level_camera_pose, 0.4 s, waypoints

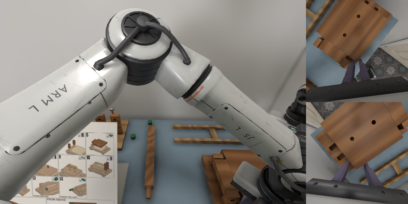R 440 458 325, -1 100 0, -69 -1 72, 56. L 250 451 145, 11 99 11, 69 1 -72, 16. Base. Camera 531, 0 56 83, 100 0 0
R610614331499600500431499572056 L563613286511599511569501428016 B500500500

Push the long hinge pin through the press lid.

R611614332497600499431499572056 L562612285511599513569501428022
